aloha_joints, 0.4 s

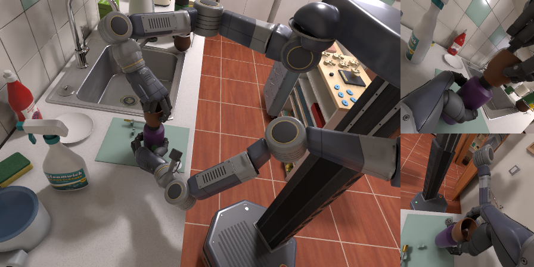R joints 50 88 -84 61 121 -105 -103, 483 -291 212, 0 -1 -100, -49 87 -1, 51, tips 16 13 124, 24 79 125, 6 79 125, -10 43 56, -22 42 51. L joints -52 66 114 36 -4 -68 -39, 485 -288 93, -49 -84 -24, -86 51 1, 58, tips 15 -10 124, 24 -83 125, 7 -83 125, -10 -43 56, -22 -42 51. Torso joints 698. Base. Camera 661 214 720, -39 -56 -73, -89 43 14
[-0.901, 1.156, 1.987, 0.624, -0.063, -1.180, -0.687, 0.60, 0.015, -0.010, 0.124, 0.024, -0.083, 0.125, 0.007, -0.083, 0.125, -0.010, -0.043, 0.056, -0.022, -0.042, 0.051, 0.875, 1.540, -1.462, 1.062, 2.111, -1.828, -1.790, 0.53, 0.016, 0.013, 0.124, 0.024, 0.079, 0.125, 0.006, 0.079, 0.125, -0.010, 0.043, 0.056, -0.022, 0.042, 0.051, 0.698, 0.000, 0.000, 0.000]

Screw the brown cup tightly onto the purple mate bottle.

[-0.898, 1.155, 1.986, 0.617, -0.063, -1.177, -0.687, 0.45, 0.016, -0.041, 0.118, 0.022, -0.067, 0.123, 0.006, -0.067, 0.121, -0.010, -0.043, 0.055, -0.021, -0.041, 0.052, 0.872, 1.517, -1.468, 1.058, 2.092, -1.815, -1.802, 0.38, 0.018, 0.045, 0.117, 0.023, 0.062, 0.122, 0.006, 0.064, 0.121, -0.010, 0.043, 0.056, -0.022, 0.042, 0.051, 0.698, 0.000, 0.000, 0.000]
